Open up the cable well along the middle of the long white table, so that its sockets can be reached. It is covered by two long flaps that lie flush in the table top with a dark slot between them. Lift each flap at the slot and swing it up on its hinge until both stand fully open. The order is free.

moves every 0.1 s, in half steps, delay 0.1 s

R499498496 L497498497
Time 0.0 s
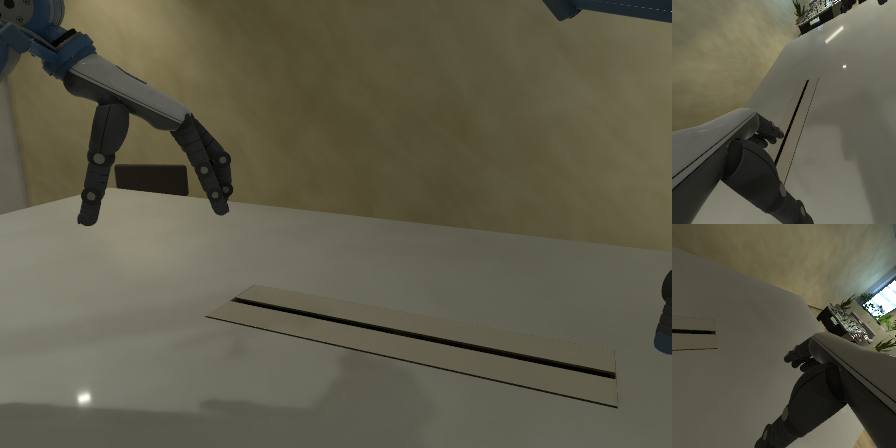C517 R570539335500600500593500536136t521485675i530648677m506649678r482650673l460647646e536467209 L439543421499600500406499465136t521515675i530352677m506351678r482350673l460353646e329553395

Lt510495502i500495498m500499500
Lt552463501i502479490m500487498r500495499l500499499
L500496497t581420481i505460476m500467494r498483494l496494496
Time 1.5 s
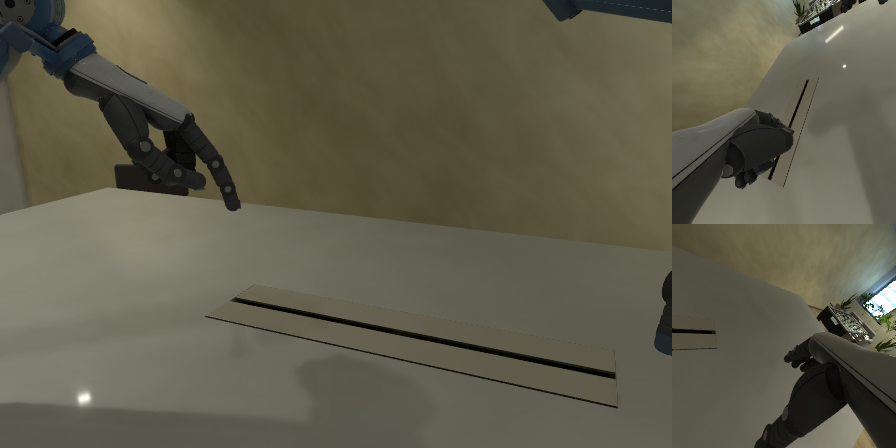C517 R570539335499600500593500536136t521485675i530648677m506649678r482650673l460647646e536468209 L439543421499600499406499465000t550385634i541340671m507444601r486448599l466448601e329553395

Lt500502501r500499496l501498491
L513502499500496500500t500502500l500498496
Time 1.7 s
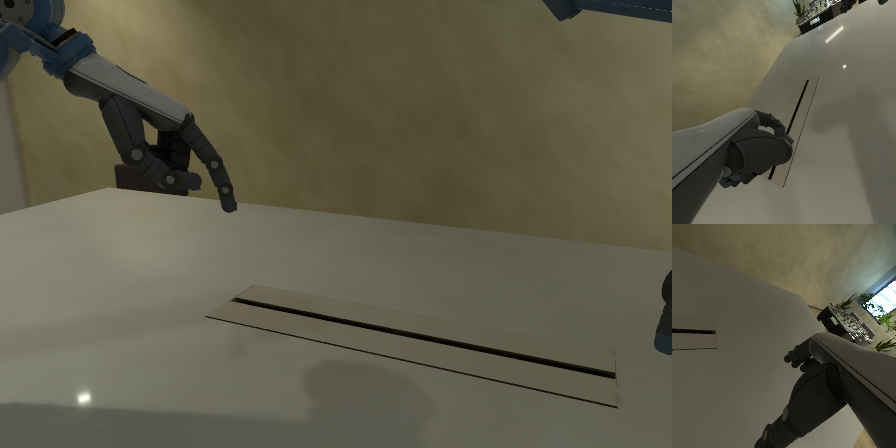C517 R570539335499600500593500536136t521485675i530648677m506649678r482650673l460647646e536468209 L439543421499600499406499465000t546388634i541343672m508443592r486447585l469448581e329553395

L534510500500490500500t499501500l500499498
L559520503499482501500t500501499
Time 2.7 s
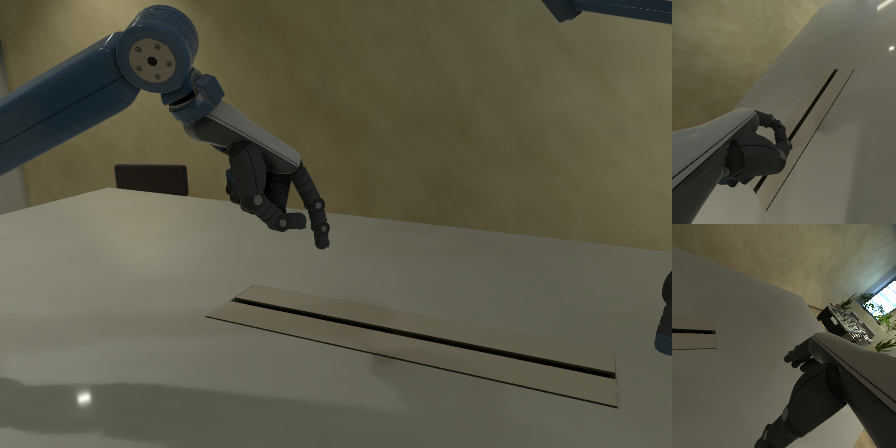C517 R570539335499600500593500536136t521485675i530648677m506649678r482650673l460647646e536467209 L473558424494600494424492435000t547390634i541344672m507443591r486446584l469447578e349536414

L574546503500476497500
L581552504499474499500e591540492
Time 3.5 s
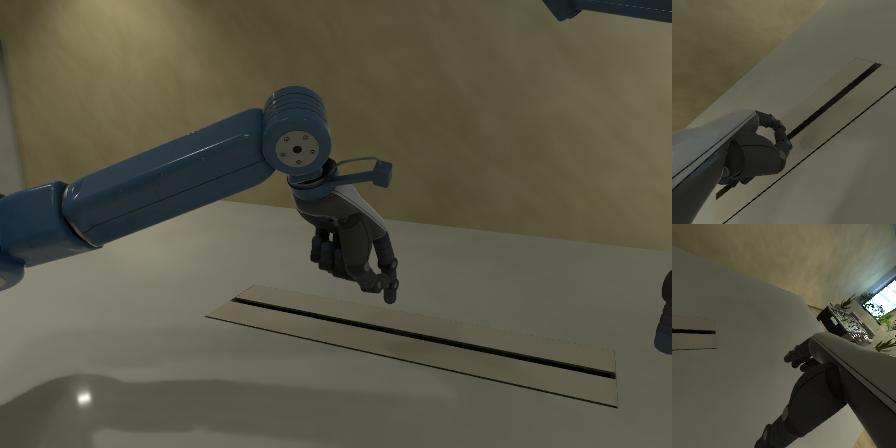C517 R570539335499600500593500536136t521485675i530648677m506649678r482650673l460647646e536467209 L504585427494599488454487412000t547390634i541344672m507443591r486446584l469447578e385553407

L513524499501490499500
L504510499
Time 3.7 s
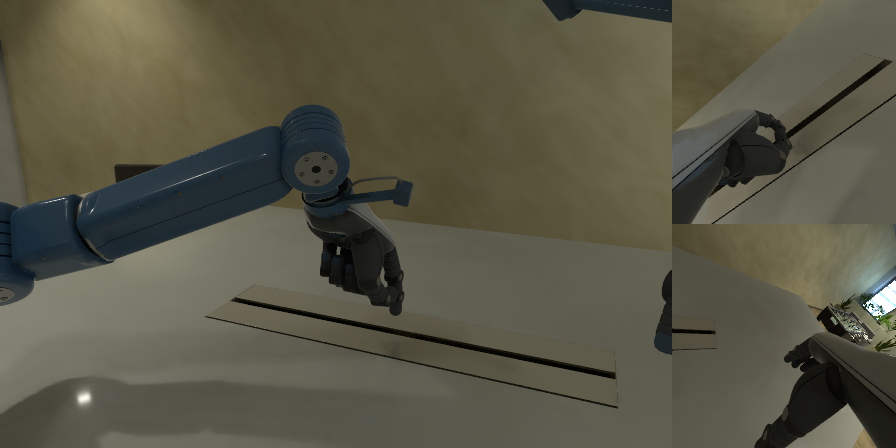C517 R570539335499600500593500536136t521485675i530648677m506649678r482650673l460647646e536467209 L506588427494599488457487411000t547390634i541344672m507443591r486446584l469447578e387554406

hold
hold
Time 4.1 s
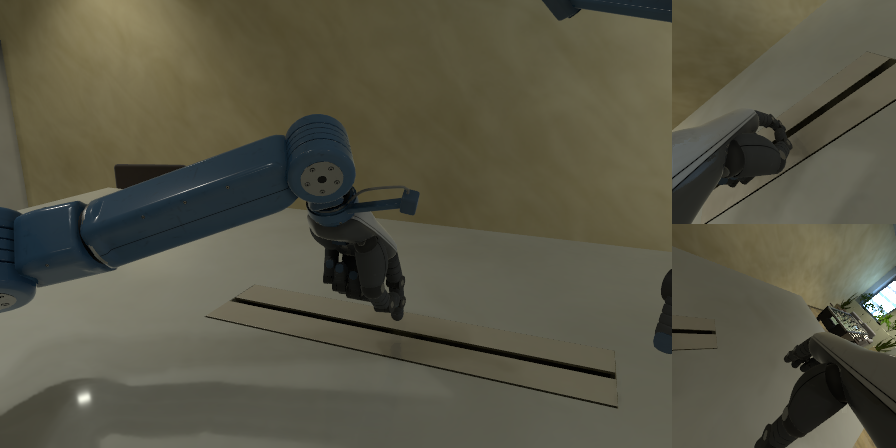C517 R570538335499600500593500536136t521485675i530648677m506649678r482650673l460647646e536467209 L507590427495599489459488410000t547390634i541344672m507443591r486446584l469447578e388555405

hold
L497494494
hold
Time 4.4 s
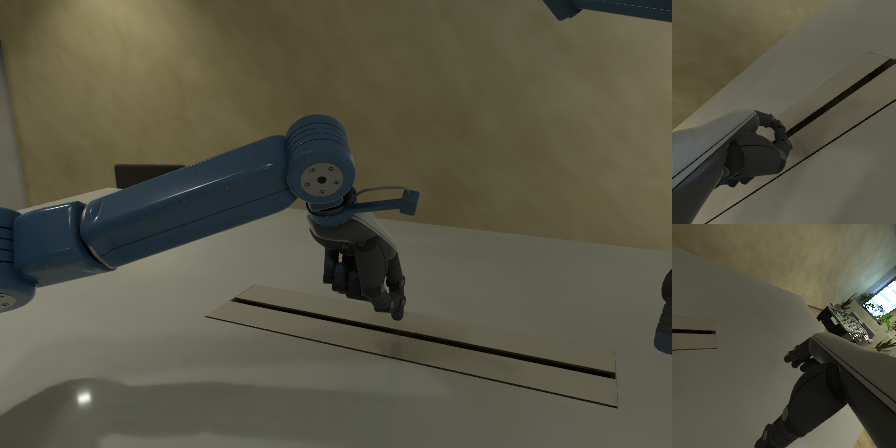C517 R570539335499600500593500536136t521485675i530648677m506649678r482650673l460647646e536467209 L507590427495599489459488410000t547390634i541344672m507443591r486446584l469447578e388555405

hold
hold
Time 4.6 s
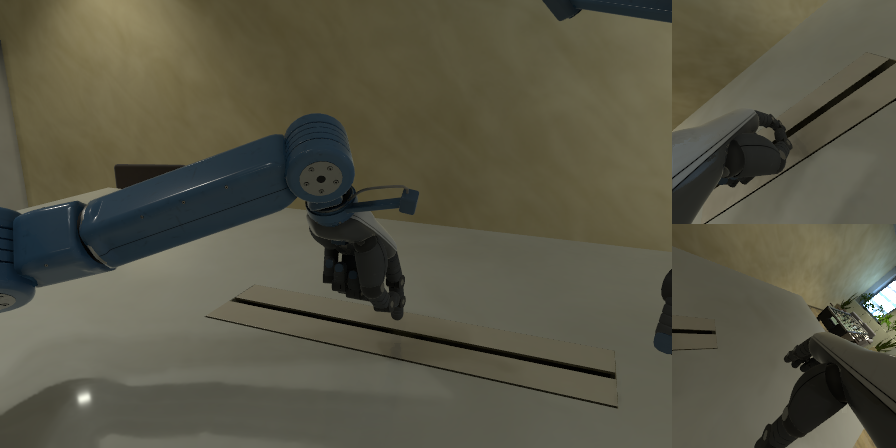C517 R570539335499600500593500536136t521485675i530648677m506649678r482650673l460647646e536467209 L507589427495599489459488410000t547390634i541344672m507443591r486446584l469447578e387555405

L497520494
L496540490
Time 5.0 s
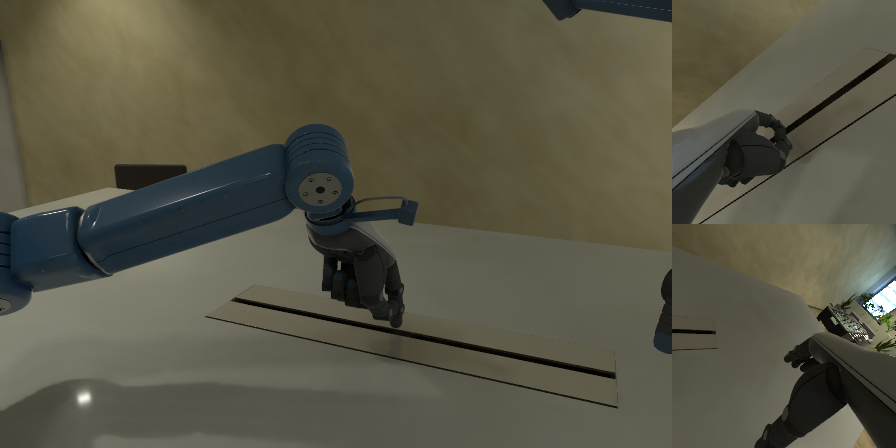C517 R570539335499600500593500536136t521485675i530648677m506649678r482650673l460647646e536467209 L507594426495599489459487410000t547390634i541344672m507443591r486446584l469447578e386557404

L497530500
L500528503i499502501
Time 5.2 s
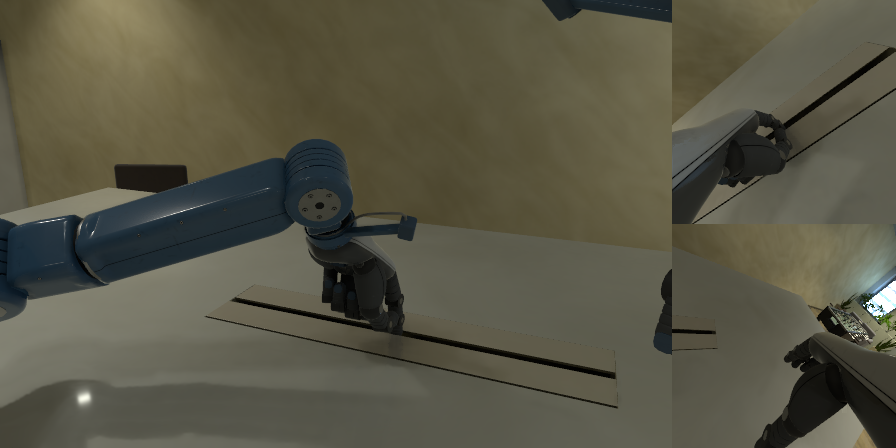C517 R570539335499600500593500536136t521485675i530648677m506649678r482650673l460647646e536467209 L507598426495599489459488410000t547390634i541342672m507443591r486446584l469447578e386558403

L503516508506500497500
L504504510511500494500i499502501e499500501
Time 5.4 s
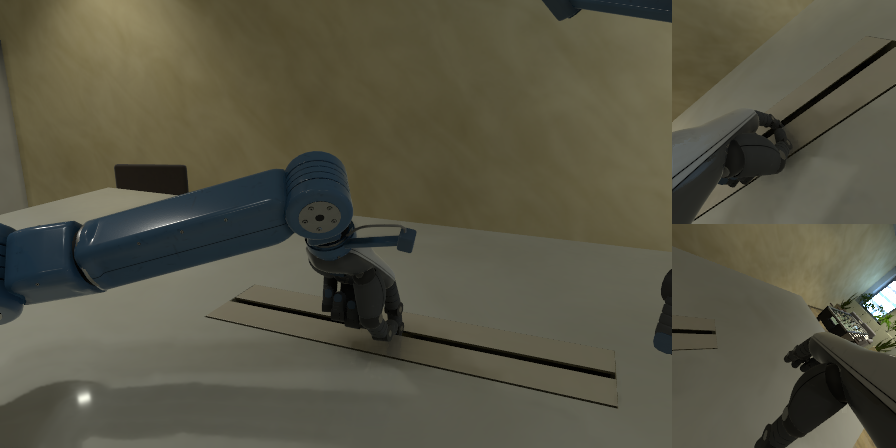C517 R570539335499600500593500536136t521485675i530648677m506649678r482650673l460647646e536467209 L507601426495599489459488410000t547390634i541343672m507443591r486446584l469447578e385559403

L503492506514500494500
L500480503513498493500
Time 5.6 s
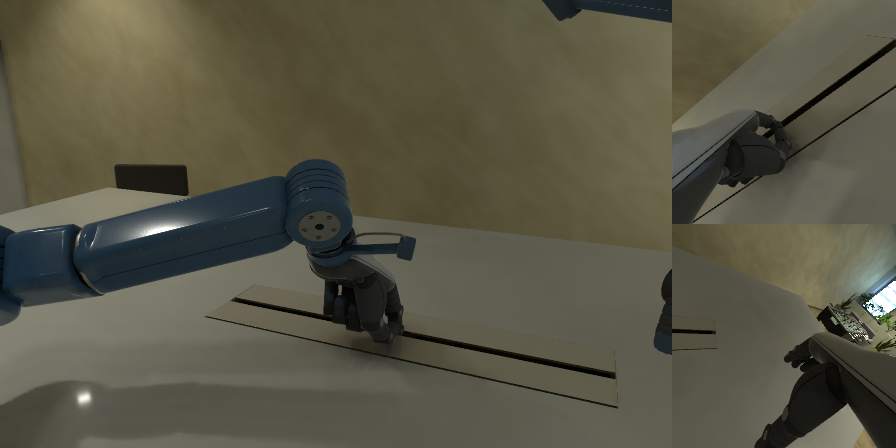C517 R570539335499600500593500536136t521485675i530648677m506649678r482650673l460647646e536467209 L507602428497600492459492409000t547390634i540347674m507443591r486446584l469447578e384559403

L501468504508498494500
L501460507i501495498
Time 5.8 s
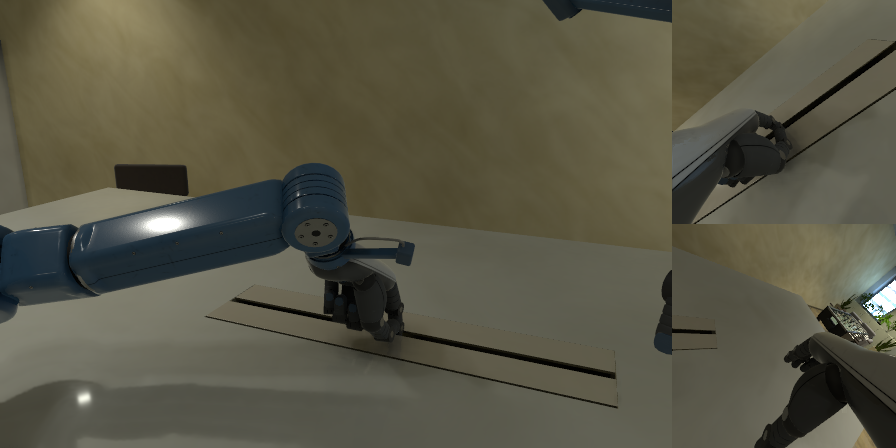C517 R570539335499600500593500536136t521485675i530648677m506649678r482650673l460647646e536467209 L508601428499600497459496409000t547390634i540350675m507443591r486446584l469447578e383559403

L504454513
R499498496 L507454516
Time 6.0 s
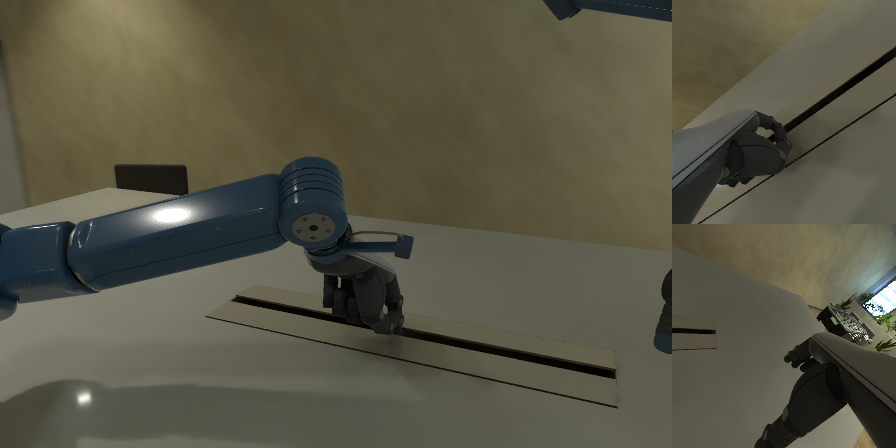C517 R570538335499600500593500536136t521485675i530648677m506649678r482650673l460647646e536467209 L508597429499600498459497409000t547390634i540353675m507443591r486446584l469447578e384557404

L511458525500500500500i501487495
L515462538499500501500i502485494
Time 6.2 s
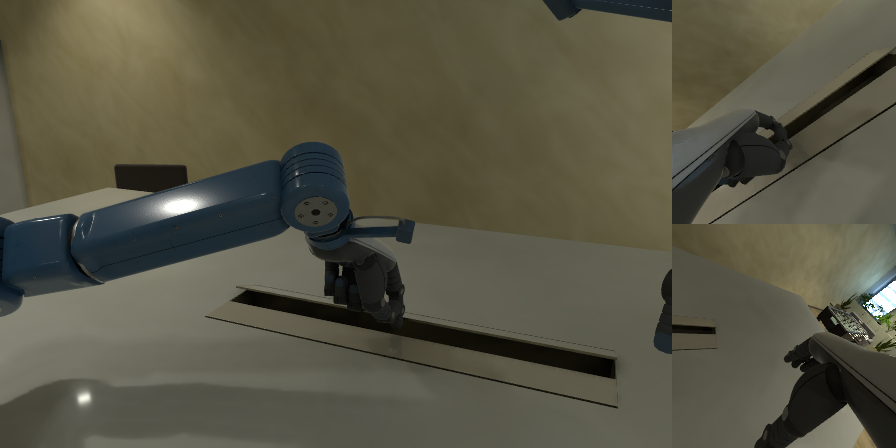C517 R570538335499600500593500536136t521485675i530648677m506649678r482650673l460647646e536467209 L508594430499600498459497409000t547390634i540354676m507443591r486446584l469447578e385557405

L521468552496498501500
L524478561493498504500i503478492
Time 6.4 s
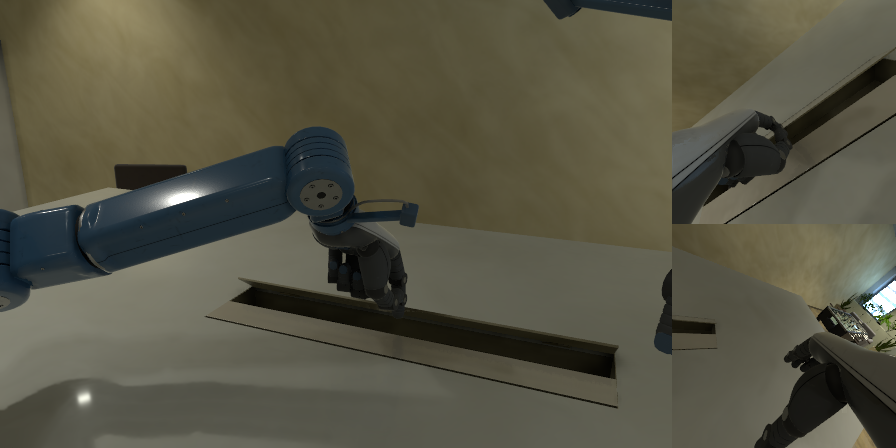C517 R570538335500600500593500536136t521485675i530648677m506649678r482650673l460647646e536467209 L510590433499600497458497409000t547390634i539358676m507443591r486446584l469447578e387555406

L524486552490500504500i501485494
L518486538492500503500i500491497
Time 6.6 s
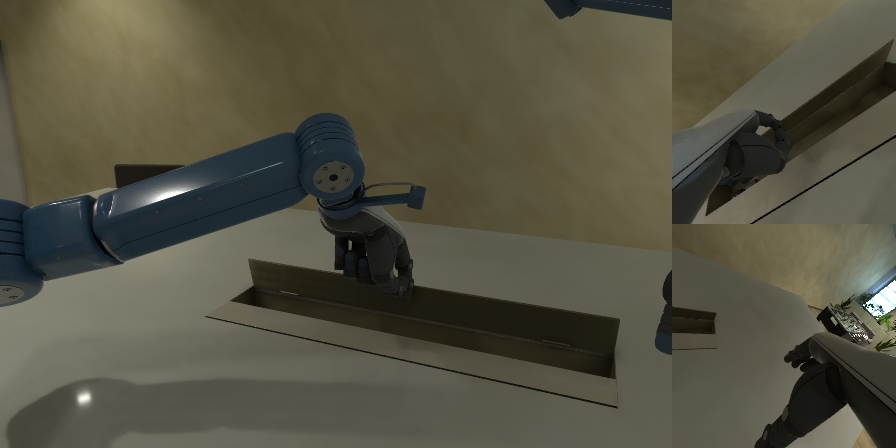C517 R570538335499600500593500536136t521485675i530648677m506649678r482650673l460647646e536467209 L512588439497600494459494409000t547390634i542343671m507443591r486446584l469447578e391553407

L510486524493498501500i501492497
L503488514493498501500i501489496
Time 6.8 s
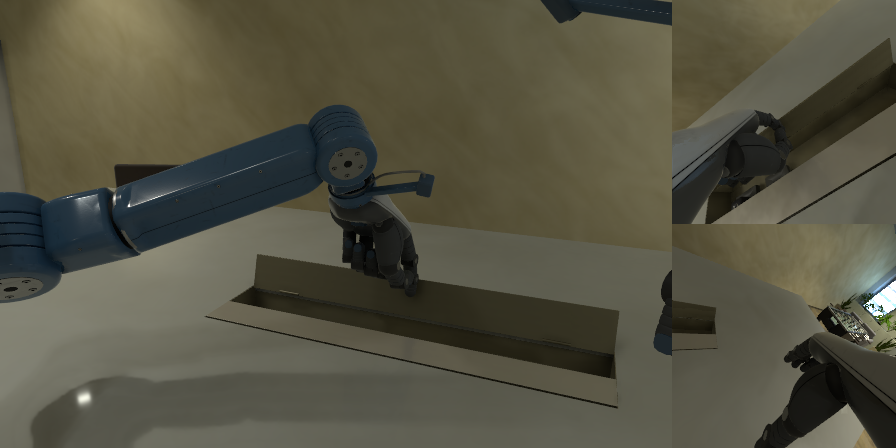C517 R570539335499600500593501536136t521485675i530648677m506649678r482650673l460647646e536467209 L515587444495599489459488410000t547390634i540347673m507443591r486446584l469447578e396551407

R499498499 L496490496486498506500i502486494
L487494479479498510500i502485494
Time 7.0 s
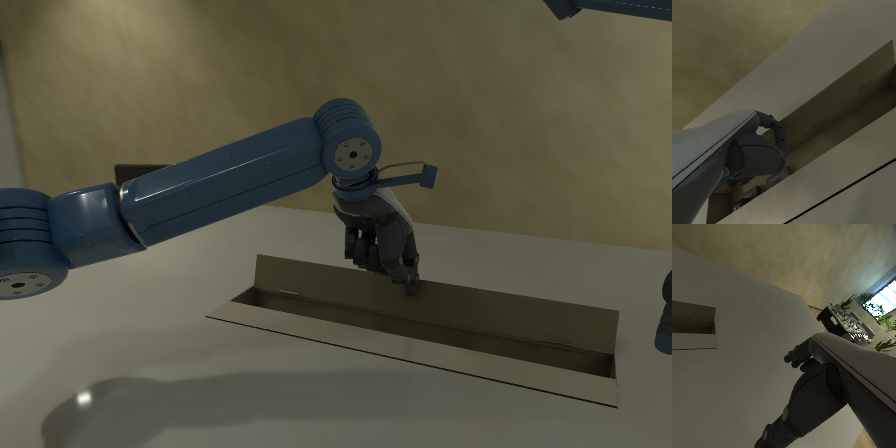C517 R570538335500600500593500536136t521485675i530648677m506649678r482650673l460647646e536467209 L515586444494599487459486410000t547390634i540348674m507443591r486446584l469447578e397550407

R500500500 L485508467473500513500i501488495
L482526462472500514500
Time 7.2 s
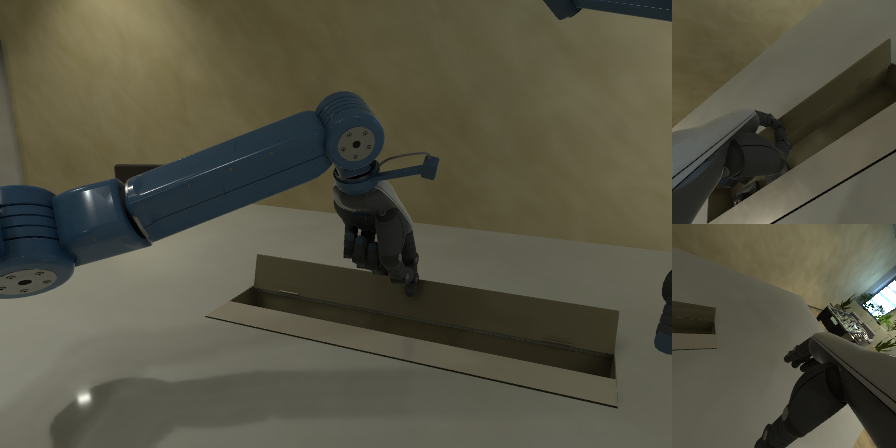C517 R570539335499600500593500536136t521485675i530648677m506649678r482650673l460647646e536467209 L514585442491597480460478411000t547390634i542339670m507443591r486446584l469447578e399550407

L483534460469500514500i499506502
R497494494 L485534465470500513500i499510504
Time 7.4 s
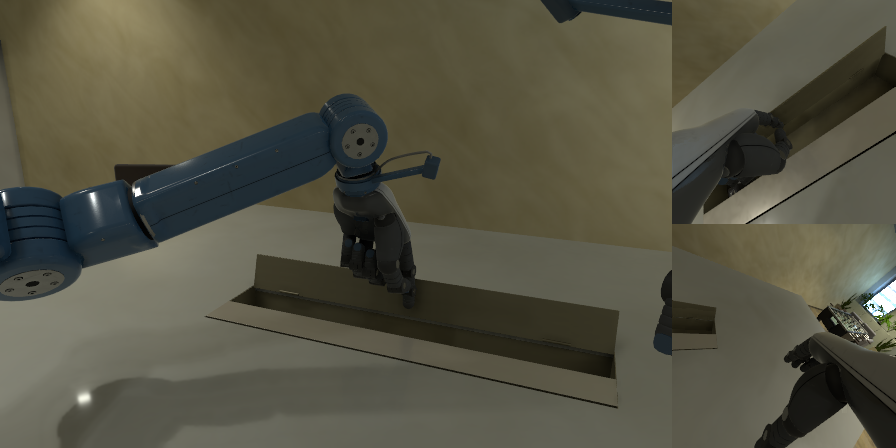C517 R570539336499600500593501536136t521485675i530648677m506649678r482650673l460647646e536467209 L512588438486594469461466414000t547390634i542333668m507443591r486446584l469447578e401550406

L486526469475500511500i499509504
L487518470483500508500i500505502
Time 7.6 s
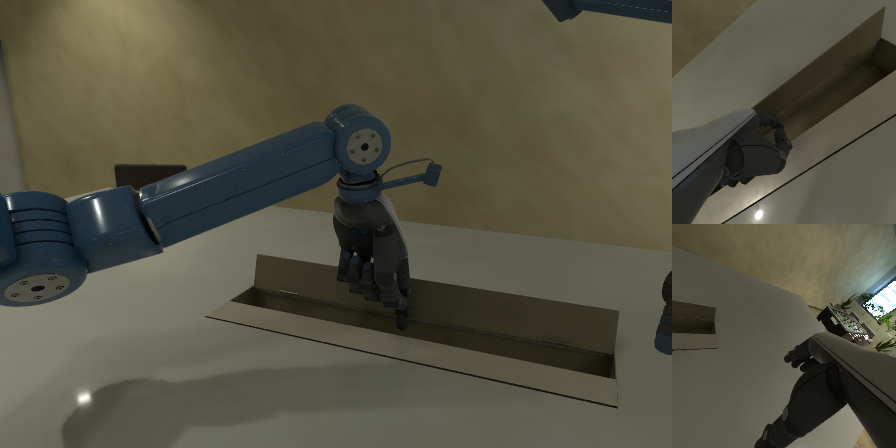C517 R570538335499600500593500536136t521484675i530648677m506649678r482650673l460647646e536467209 L510593433481588457464453420000t547390634i541341671m507443591r486446584l469447578e404552404

L485506467492500506500i500502501e503502497
L483494463
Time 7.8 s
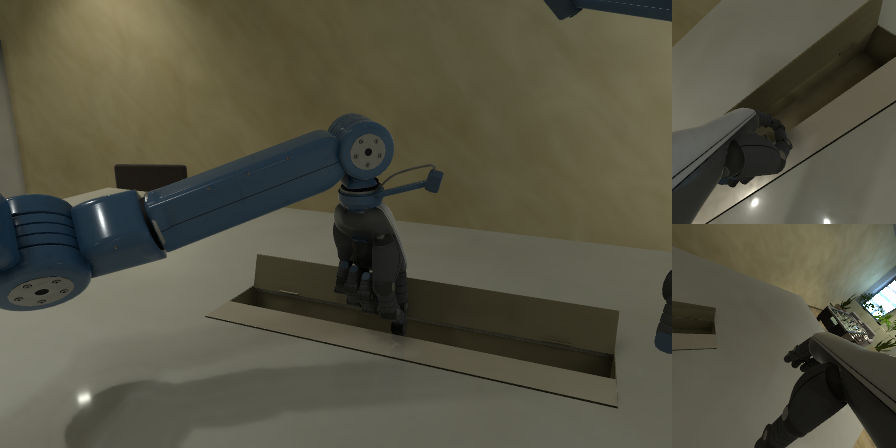C517 R570538335499600500593500536136t521485675i530648677m506649678r482650673l460647646e536467209 L509594431479586453465448422000t547390634i541343672m507443591r486446584l469447578e404552404

L487478476
L493466487
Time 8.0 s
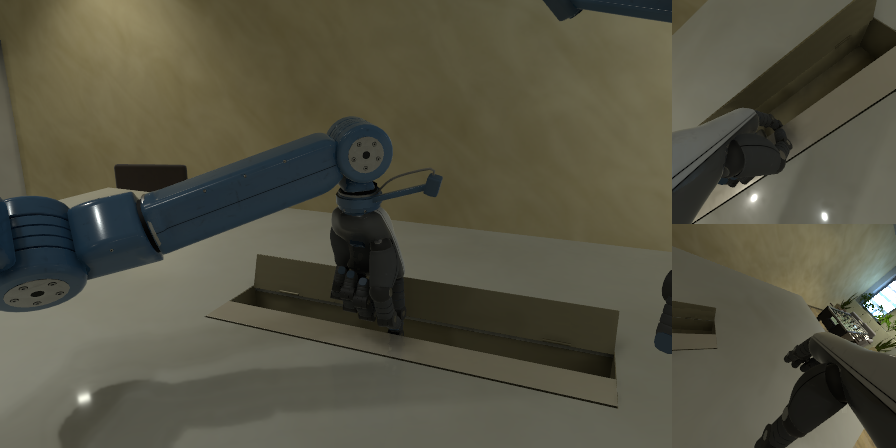C517 R570539335499600500593501536136t521485675i530648677m506649678r482650673l460647646e536467209 L507594427479585452466447422000t547390634i541340671m507443591r486446584l469447578e402553404

L494456489i500506503
L494450483i499507503e506476514
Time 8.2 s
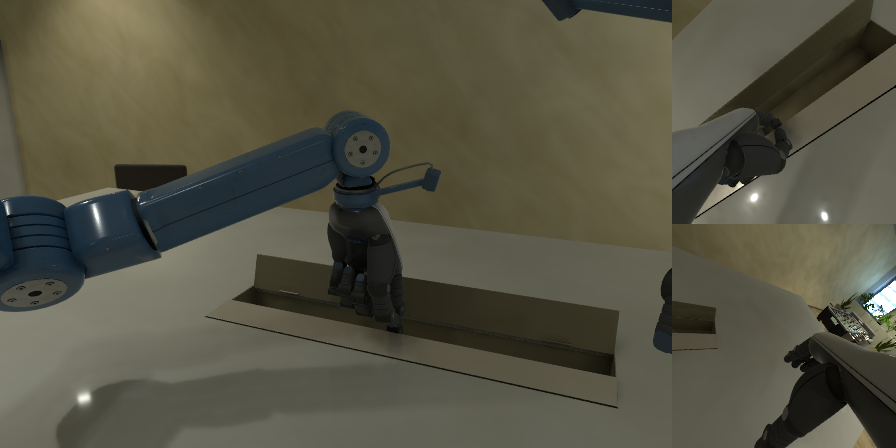C517 R570539336499600500593501536136t521485675i530648677m506649678r482650673l460647646e536467209 L506592426479585452466447422000t547390634i542338670m507443591r486446584l469447578e402552405

L489448475i499509504e494468523
L485452467i499510504e487464527
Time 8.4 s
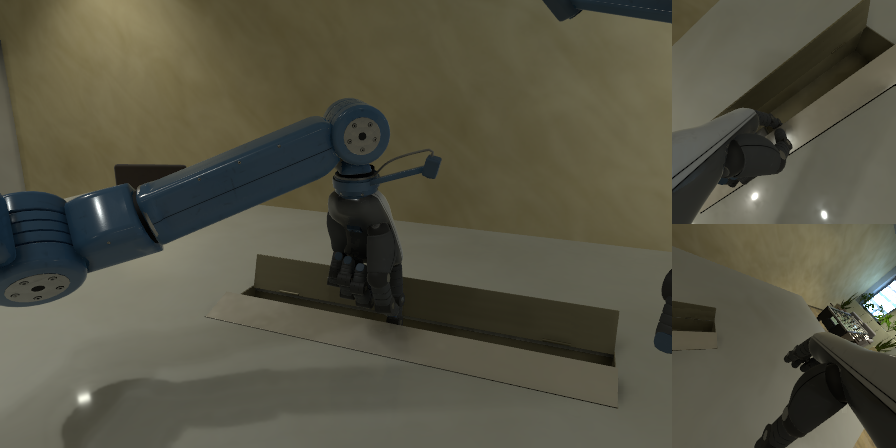C517 R571539335499600500593501536136t521485675i530648677m506649678r482650673l460647646e536467209 L506587425479585452466447422000t547390634i541338670m507443591r486446584l469447578e402550406

L482460462i499510504e484468524
L482470459i499510503e483470523
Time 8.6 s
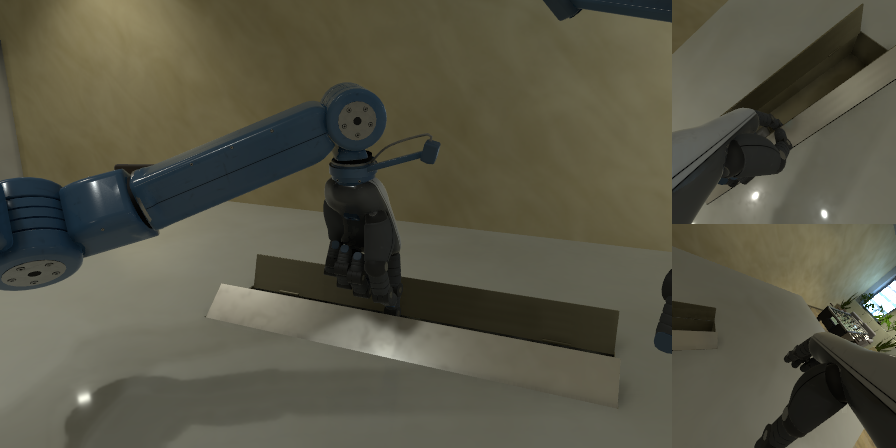C517 R570538335499600500593501536136t521485675i530648677m506649678r482650673l460647646e536467209 L505582422479585452466448422000t547390634i541340671m507443591r486446584l469447578e400546409

L482480459e483472520
L483486460i499507502e483474517
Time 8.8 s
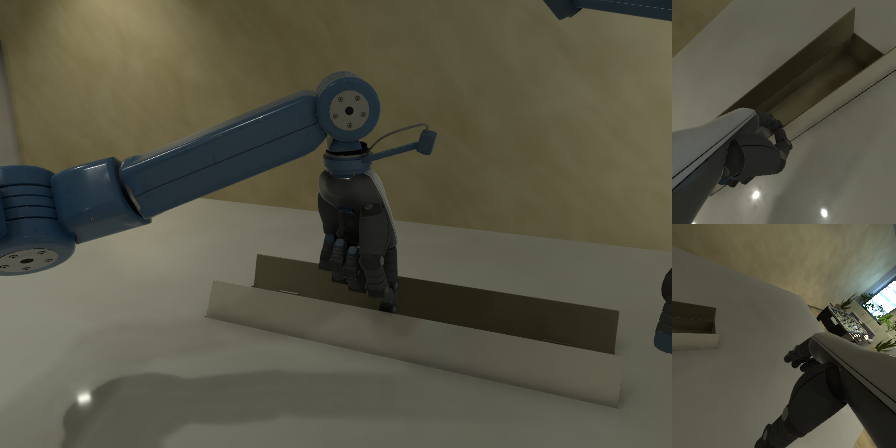C517 R570538335499600500593500536136t521485675i530648677m506649678r482650673l460647646e536467209 L503579418479586453466448422000t547390634i541344672m507443591r486446584l469447578e397543412

R499498496 L485490467e490478513
L489494477e494486508
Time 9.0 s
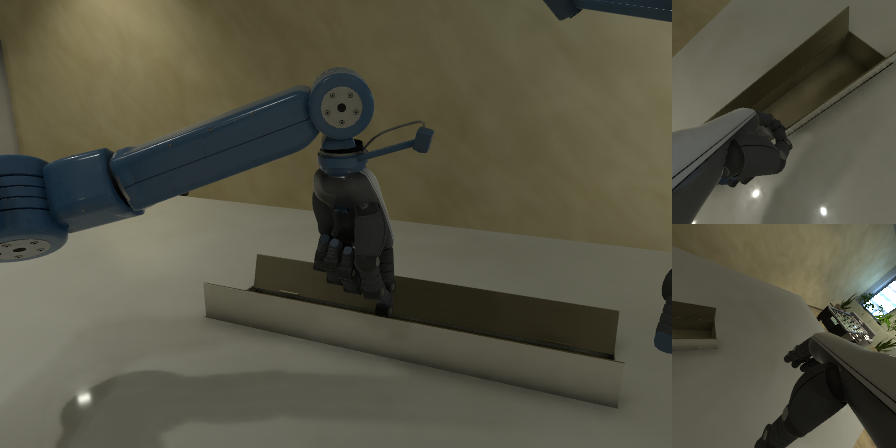C517 R570538335499600500593501536136t521485675i530648677m506649678r482650673l460647646e536467209 L501578414479585453466448422000t547390634i541345672m507443591r486446584l469447578e394540414

L494498486i500505502e503494503
L497500492497502500500
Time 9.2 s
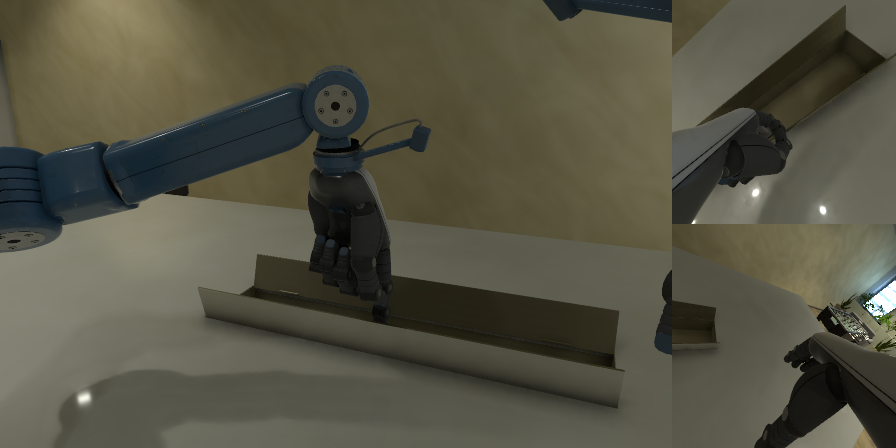C517 R570539335499600500593500536136t521485675i530648677m506649678r482650673l460647646e536467209 L500578412479585453466448422000t547390634i541343672m507443591r486446584l469447578e392538415

hold
Li500509503
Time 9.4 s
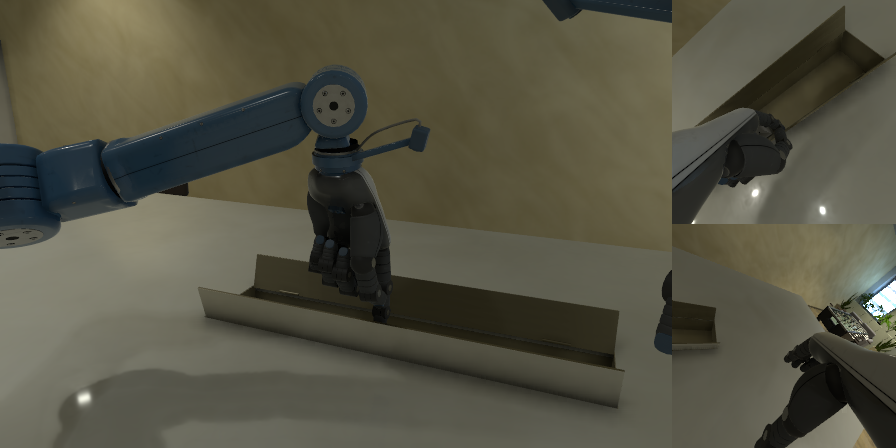C517 R570539335499600500593500536136t521485675i530648677m506649678r482650673l460647646e536467209 L500578412479586453465448422000t547390634i541342672m507443591r486446584l469447578e392537416

L497496494
L503482503500502500500e514484506
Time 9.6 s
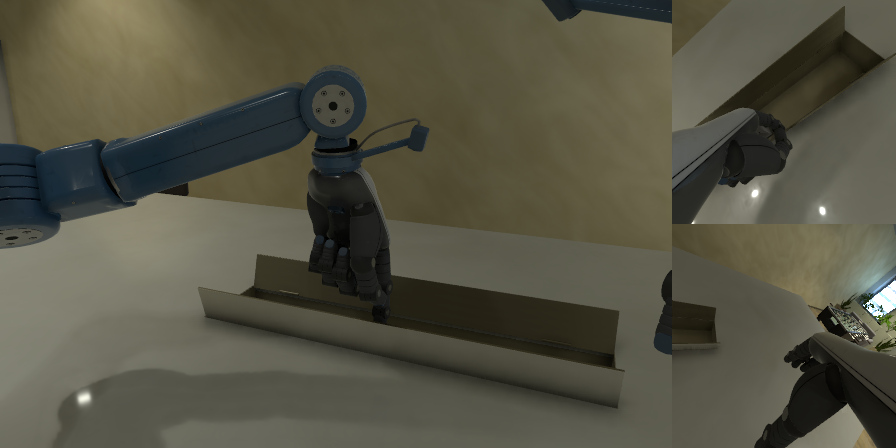C517 R570539335499600500593500536136t521485675i530648677m506649678r482650673l460647646e536467209 L500578412479585453465448422000t547390634i541343672m507443591r486446584l469447578e392537416

R497496497 L506464511501502499500i500509504e514466514
R497496497 L503442508507500496500i500507503e510464516
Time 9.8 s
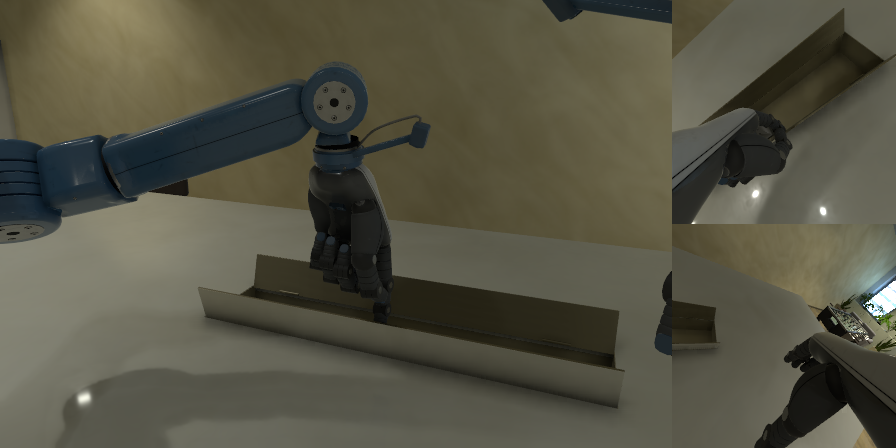C517 R570539335499600500593500536136t521485675i530648677m506649678r482650673l460647646e536467209 L501576413479586453465449422000t547390634i541348673m507443591r486446584l469447578e392536417

L497428500513500493500i500499500e501458518
L494418489517500492500i500494498e499448521
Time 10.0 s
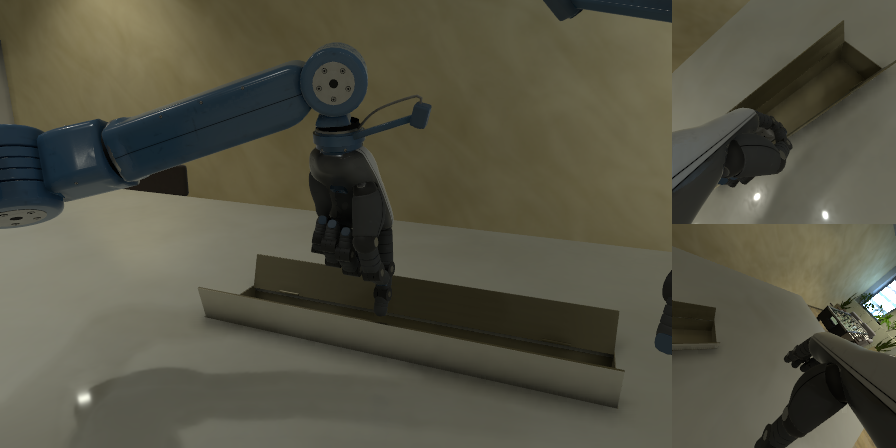C517 R570539335499600500593500536136t521485675i530648677m506649678r482650673l460647646e536467209 L501570414481588456464452420000t547390634i541351675m507443591r486446584l469447578e392532419

L492412483517500492500i500493497e499442521
L489418477514500494500e500448517
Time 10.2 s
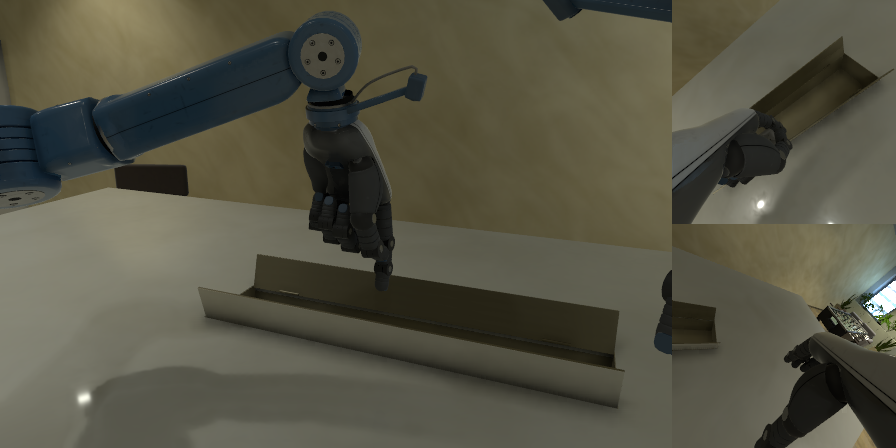C517 R570538335499600500593501536136t521485675i530648677m506649678r482650673l460647646e536467209 L501561413483591462463459417000t547390634i541347674m507443591r486446584l469447578e391526421

L490430476511500494500e506460511
L492450480508500497500e507474507
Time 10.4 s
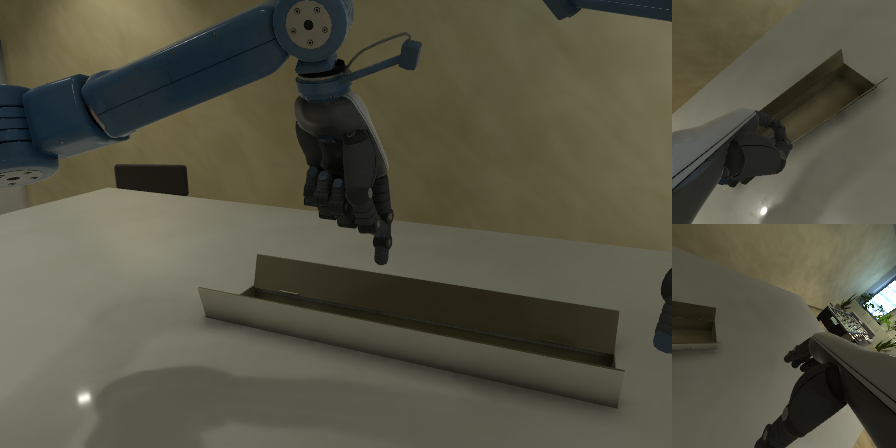C517 R570538335499600500593500536136t521485675i530648677m506649678r482650673l460647646e536467209 L499553411485593467462464415000t547390634i541344672m507443591r486446584l469447578e390520423

L494468486504500499500e507484504
L496482493
